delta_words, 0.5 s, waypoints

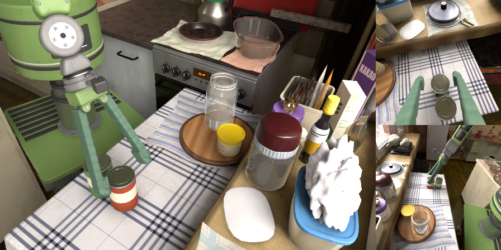R -136 517 435, 32 91 -27, -61 -2 -79, 103. Camera 1397, 2 65 76, 100 -3 0

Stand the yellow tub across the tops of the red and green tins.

R right 77 up 40 away 59 tipnear 1 cw 8 tipleft 1 open 6
